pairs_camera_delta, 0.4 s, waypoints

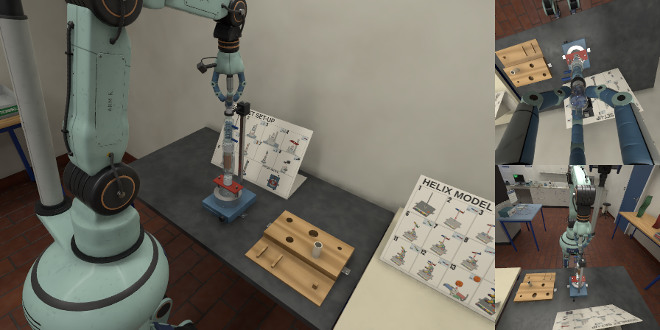R -57 -207 928, -3 79 62, -11 -61 78, 26, tips 0 -19 146, 18 12 146, -19 11 147. Base. Camera 1551, 5 -81 -58

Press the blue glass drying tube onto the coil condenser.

position x=-2 y=+12 z=-38 rotation rx=+8.1 ry=+5.9 rz=-6.7 grip=+66 thumb thumb_x=+0 thumb_y=-33 thumb_z=+0 index index_x=+28 index_y=+15 index_z=+0 middle middle_x=-31 middle_y=+18 middle_z=-2 | base forward=+0 left=+0 turn_left=+0.0
